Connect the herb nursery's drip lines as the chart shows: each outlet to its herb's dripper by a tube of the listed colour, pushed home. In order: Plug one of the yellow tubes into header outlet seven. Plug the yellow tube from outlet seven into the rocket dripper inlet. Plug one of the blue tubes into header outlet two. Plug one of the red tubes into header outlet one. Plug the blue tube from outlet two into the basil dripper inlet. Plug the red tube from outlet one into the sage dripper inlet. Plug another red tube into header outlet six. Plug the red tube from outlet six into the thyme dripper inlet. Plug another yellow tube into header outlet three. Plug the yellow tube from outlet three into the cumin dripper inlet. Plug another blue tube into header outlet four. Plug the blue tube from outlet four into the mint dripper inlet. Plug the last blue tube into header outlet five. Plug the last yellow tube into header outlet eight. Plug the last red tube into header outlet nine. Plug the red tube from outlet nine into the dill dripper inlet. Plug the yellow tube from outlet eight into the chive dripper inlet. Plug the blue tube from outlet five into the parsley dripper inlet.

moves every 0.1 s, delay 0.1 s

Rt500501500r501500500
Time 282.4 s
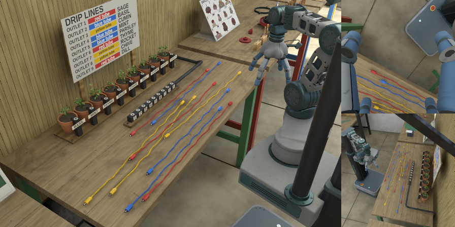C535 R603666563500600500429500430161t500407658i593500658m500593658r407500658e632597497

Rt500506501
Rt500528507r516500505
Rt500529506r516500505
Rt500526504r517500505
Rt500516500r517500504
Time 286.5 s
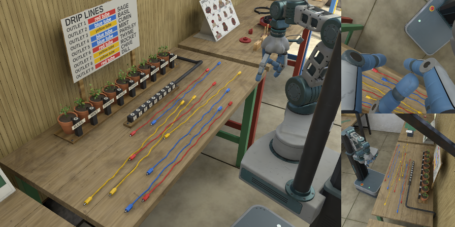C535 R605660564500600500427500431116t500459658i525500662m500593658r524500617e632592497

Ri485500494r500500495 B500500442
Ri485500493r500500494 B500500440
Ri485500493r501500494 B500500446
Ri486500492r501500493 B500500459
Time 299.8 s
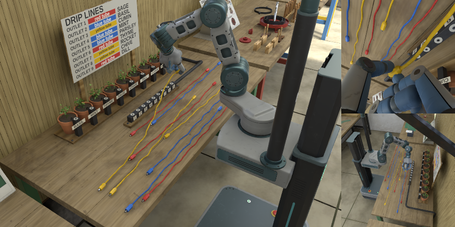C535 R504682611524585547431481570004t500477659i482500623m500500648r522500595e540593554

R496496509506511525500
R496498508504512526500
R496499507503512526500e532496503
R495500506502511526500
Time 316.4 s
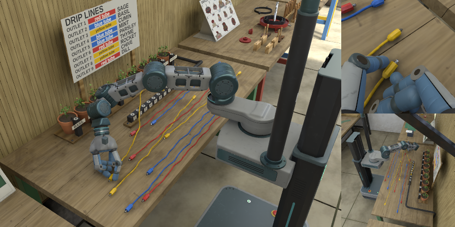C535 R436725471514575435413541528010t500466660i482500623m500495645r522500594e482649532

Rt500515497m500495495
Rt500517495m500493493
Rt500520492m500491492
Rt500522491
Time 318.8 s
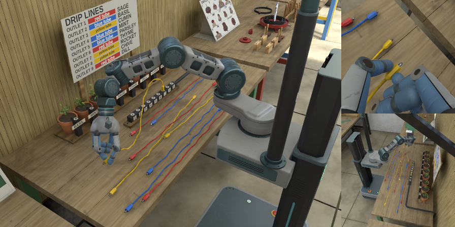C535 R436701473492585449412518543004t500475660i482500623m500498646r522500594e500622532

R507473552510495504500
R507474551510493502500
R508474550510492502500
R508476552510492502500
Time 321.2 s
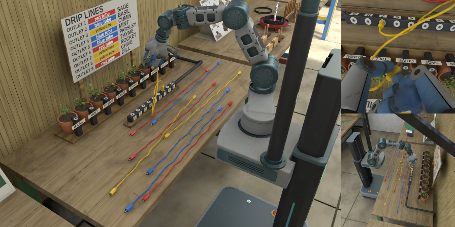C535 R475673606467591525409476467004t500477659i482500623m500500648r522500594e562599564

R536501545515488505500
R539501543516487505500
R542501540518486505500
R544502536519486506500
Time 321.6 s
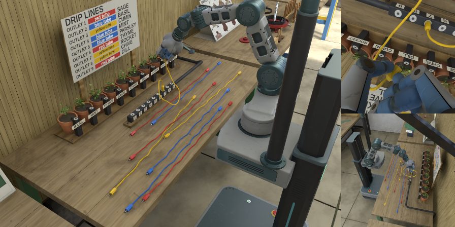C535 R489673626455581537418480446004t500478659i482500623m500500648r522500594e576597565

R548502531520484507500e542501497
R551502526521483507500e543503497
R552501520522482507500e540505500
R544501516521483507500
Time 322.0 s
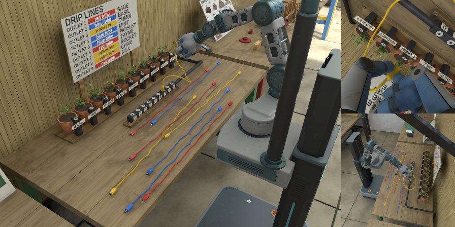C535 R509674640439564547434493425004t500478659i482500623m500500648r522500594e593597564

R515503522515488506500
R483505529509493504500
R461507531504496502500
R457506529
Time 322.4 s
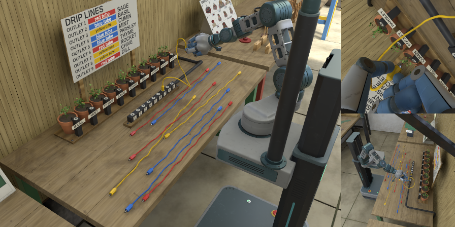C535 R516674649427548548449507414004t500478659i483500623m500500648r522500594e598602572

R457505527
R457506526
R462505523e473518519
R471503518
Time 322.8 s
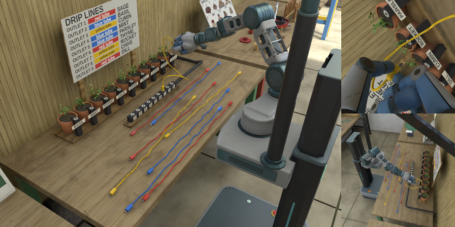C535 R498677661425547547450507413004t500478659i483500623m500501649r522500594e586609584

R484501510
hold
hold
hold
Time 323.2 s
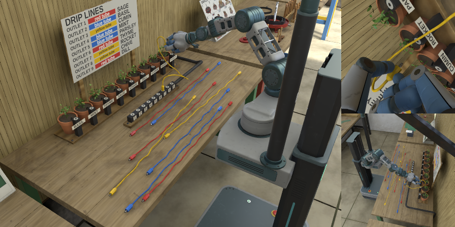C535 R490678666426547547450507414004t500478659i483500623m500501649r522500594e580613588

hold
hold
R495510503
R490520506
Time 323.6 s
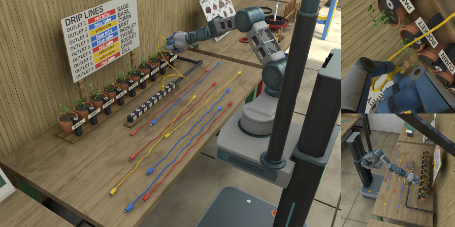C535 R490678666426547547450507414004t500478659i482500623m500501649r522500594e580613588

R487526508
R488523507
R493514504
hold
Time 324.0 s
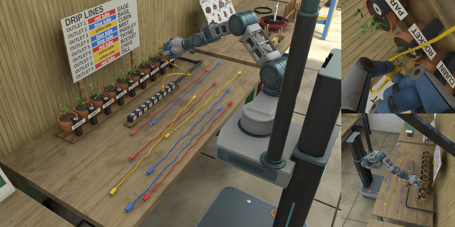C535 R485688669426547547450507414004t500478659i483500623m500501649r522500594e575619592

hold
R500500499500500499500
hold
hold
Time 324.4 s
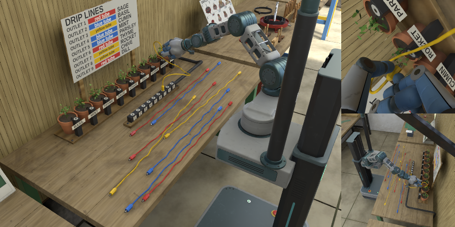C535 R485688669426548547450508414004t500478659i483500623m500501649r522500594e574619593

hold
hold
hold
R500504498500500501500
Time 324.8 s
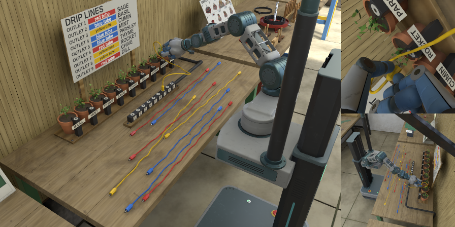C535 R485688669426548547450508414004t500478659i483500623m500501649r522500594e574619593

R499509497
R499513497499501501500
R499513499
R501510502
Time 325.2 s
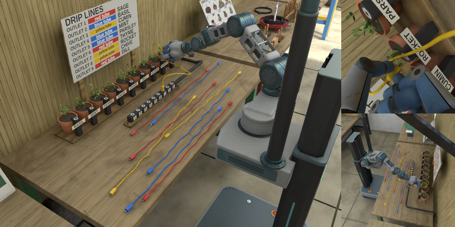C535 R484692668426547547449506414004t500478659i483500623m500501649r522500594e573621593

R504506506
R506502508
R506500508
R503499504
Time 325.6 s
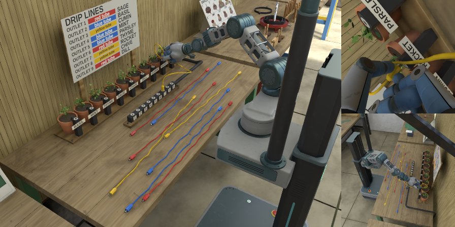C535 R486694670426547547449506414004t500478659i483500623m500501649r522500594e573623595

R499499499
R496499495
R496500494
R497500496
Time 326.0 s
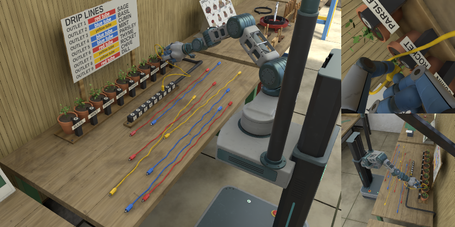C535 R486694670426547547449506414004t500478659i483500623m500501649r522500594e573622595

hold
hold
hold
R501500500498501501500
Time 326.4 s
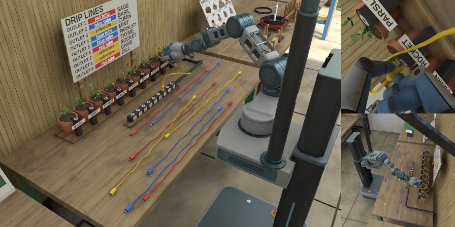C535 R485694669426547548449506414004t500478659i483500623m500501649r522500594e573622595

R501500500496503503500
R501501500496502502500
R500501500
R500502501
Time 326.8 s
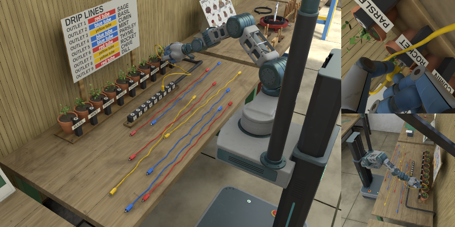C535 R485694669426548547447501415004t500478659i483500623m500501649r523500594e573622595

R500503500
R500503500
R501504500
hold
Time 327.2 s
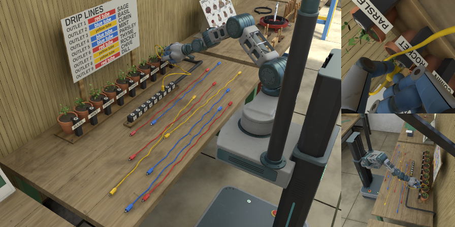C535 R485695669426548547447501415004t500478659i483500623m500501649r522500594e573622595

hold
R500502500
hold
hold
R500505500
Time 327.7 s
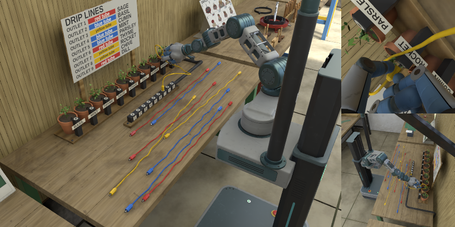C535 R485695669426547547447501415004t500478659i483500623m500501649r522500594e573623595

R500508500
R500511500
R500513500
hold
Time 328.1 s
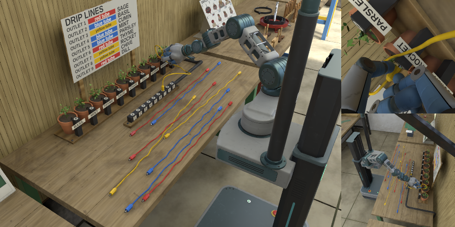C535 R485696669425547547447502415004t500478659i483500623m500501649r522500594e572623596

hold
R500503500
R500499500
R500499500
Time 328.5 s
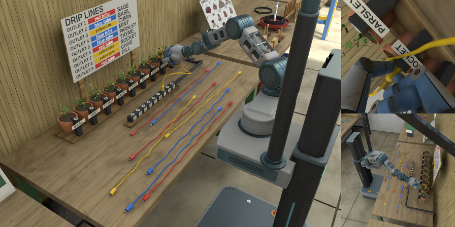C535 R485697669426547547447502415004t500479658i483500623m500501649r522500594e572624596

R500499500
hold
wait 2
Rt500490500m500501500
Rt500493498m500499500
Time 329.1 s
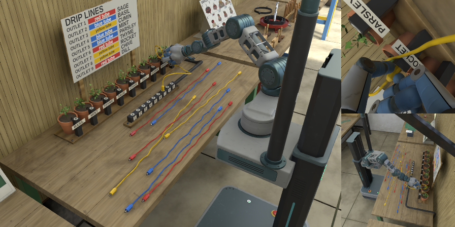C535 R485697669426548547447501415004t500478658i483500623m500501649r522500594e572623596

Rt500493498m500500501
Rt500492498m500500501
Rt500487501
Rt500487502
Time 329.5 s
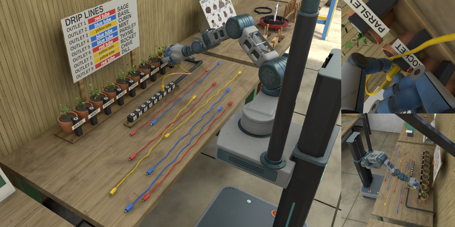C535 R486697669426548547447501415014t500468656i483500623m500501649r522500594e572623596

hold
hold
Rt500499500
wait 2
R506498497
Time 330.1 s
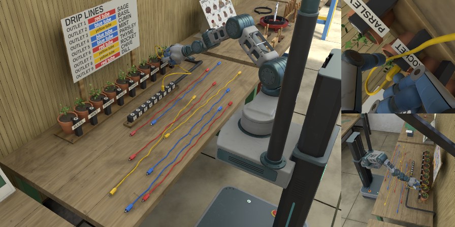C535 R486697669426548547447501415025t500457658i483500623m500501649r522500594e572623596

R512496492
R519493485m500500499e516490488
R520492478t500501500e518487483
R515492467
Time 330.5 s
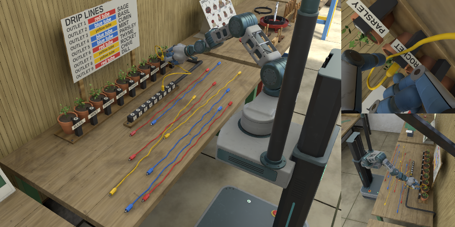C535 R490695666426548547447501415025t500457658i483500623m500501649r522500594e576620593

R507491459
R507486456500500500500t500501499
R513480457
R520475459
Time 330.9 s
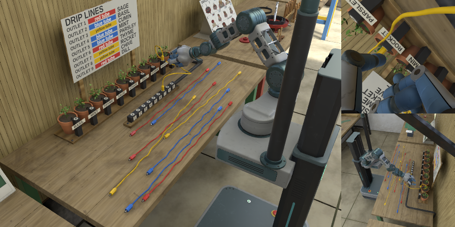C535 R495691650426547548447501415024t500458658i483500623m500501649r522500594e581612582

R520474461
R508476459498499498500
R492481457497500497500
R476488457497500496500
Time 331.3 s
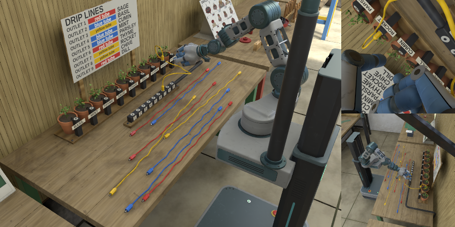C535 R502680633426548547447501415024t500459657i483500623m500501649r522500594e590600567

R467493458497500495500e487495479
R465496458496500495500
R467496456496500495500
R470497454497500495500
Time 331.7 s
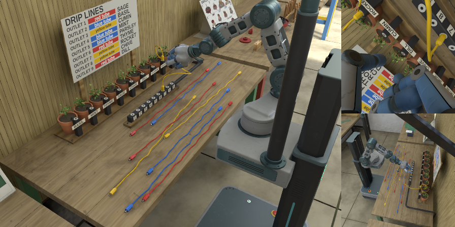C535 R491677615429555545447501415024t500459657i483500623m500501649r523500594e586597557

R473499452497501494500
R477499450497501494500
R480500449497500495500
R485501448496500495500
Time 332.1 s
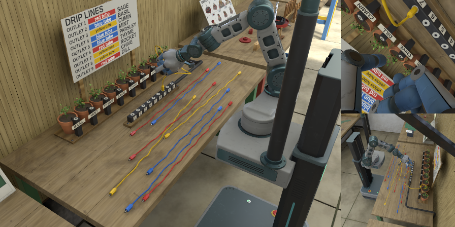C535 R480676595434562543446501416024t500459657i483500623m500501649r522500594e580595552

R488502447496500495500e485496491
R491504446497500495500e482495493
R494510448497500494500e479496493
R498520452497500495500e476499491
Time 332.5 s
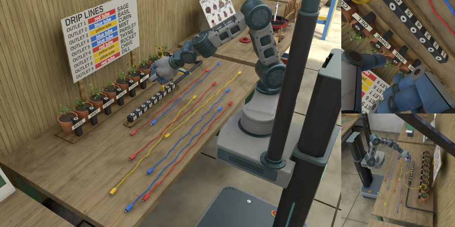C535 R475677573439569539446500416024t500459657i483500623m500501649r522500594e574594548

R500528456497500496500e473502488
R502536461497500496500e470505486
R503541465498500496500
R503543474498500497500
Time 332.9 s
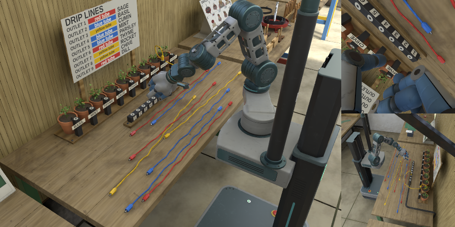C535 R475688554443574536446500416024t500459657i483500623m500501649r522500594e563594543

R503542482499500498500
R502535491e474510485
R500526496e480509489
R500514499
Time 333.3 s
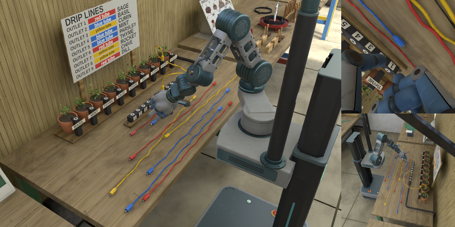C535 R476705546445576535446500416024t500459657i483500623m500501649r523500594e551600535

hold
hold
R499500500
hold
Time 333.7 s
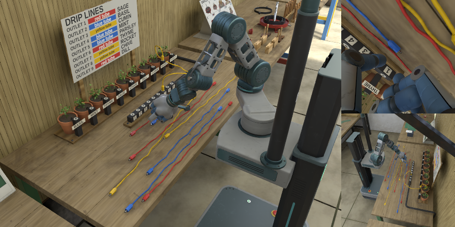C535 R476708545445576535446500416024t500459657i483500623m500501649r523500594e549601533

hold
Rm500492495
hold
hold
hold
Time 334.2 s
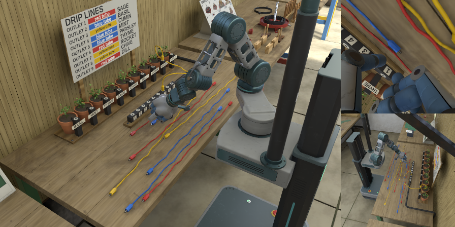C535 R476708545445576535446500416019t500459657i482500623m500496646r522500594e549601533

hold
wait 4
R494505503
R487511506499500499500
R481517508
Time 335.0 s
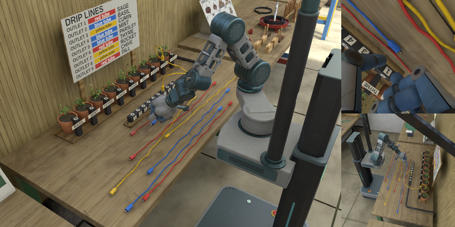C535 R474710546446576535446500416018t500459657i482500623m500495645r522500594e548602533

R481520509
R487520506
R495519502
R504513497
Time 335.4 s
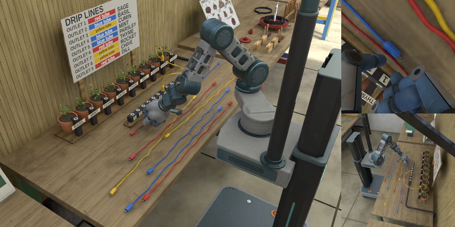C535 R468718549446577535446500416018t500459657i482500623m500495645r522500594e539607533

R510507494
R514502492
R515500491
R513495492t500500501
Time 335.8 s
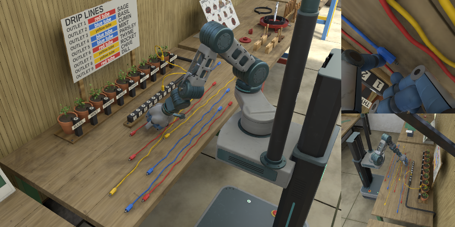C535 R472721546446577534446500416018t500459657i482500623m500495645r522500594e538609531

R510489493
R504485497
R500484500
R498489501
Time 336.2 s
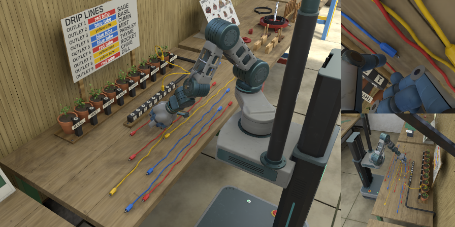C535 R475716544446577534446500416018t500459658i482500623m500495645r522500594e543606530

Rt500500499
hold
R500500500
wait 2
R501496505496505497500
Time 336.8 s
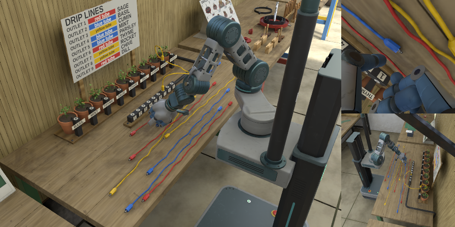C535 R475714544446577534446500416018t500459657i482500623m500495645r522500594e544604531

R502491510491511493500
R503487515486515490500
R503486517484518489500
R504489517483519488500
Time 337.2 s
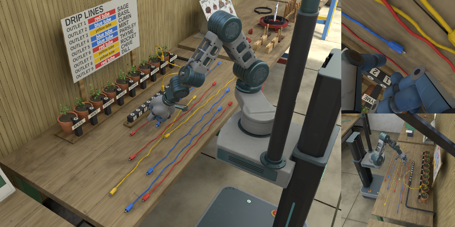C535 R476711548457585532435496424018t500459657i482500623m500495645r522500594e546600538

R505493516482520487500
R505496515482520487500
R505498514482520487500
R506500513482520487500
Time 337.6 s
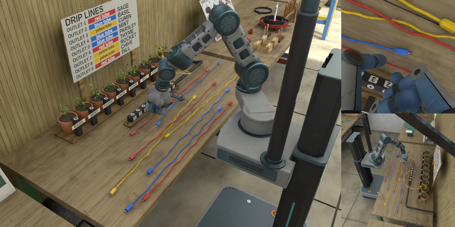C535 R479708554481596518415493447018t500459657i482500623m500495645r522500594e546599548

R506499512482520487500e488513525
R505499512481520487500e486514528
R505498513481520487500
R503497512482520487500
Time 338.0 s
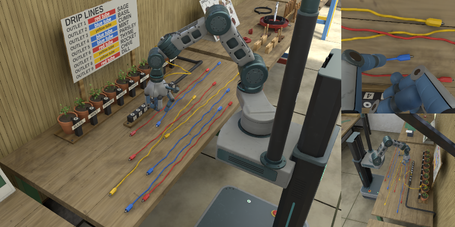C535 R482707558501600495403500475018t500459657i482500623m500495645r522500594e541603558

R502496512482520487500
R502496513481520487500
R501497514481520487500
R499497515481520487500
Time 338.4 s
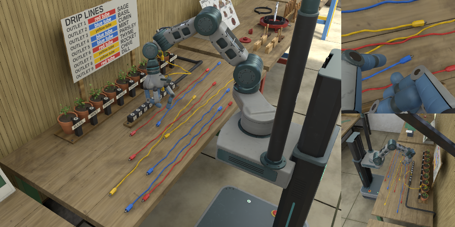C535 R483705563514594468401515502018t500459657i482500623m500495645r522500594e533608571

R497498516481519488500
R497507516483518489500
R499516513486515490500
R501523506491509494500
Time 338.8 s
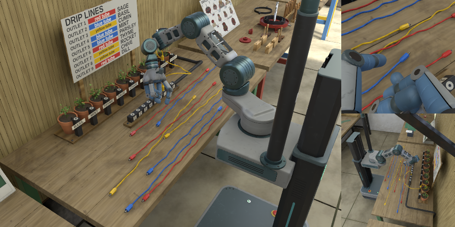C535 R482705569516580442409534522018t500459657i482500623m500495645r522500594e522619585

R500524501
R501515499
R500506500
hold
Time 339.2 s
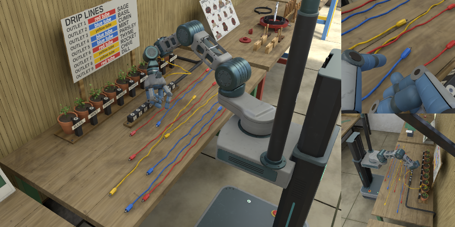C535 R482713570515574435413541526018t500459657i482500623m500495645r522500594e518629590

hold
hold
R497503492500501500500
R494507483
R491510475501502500500
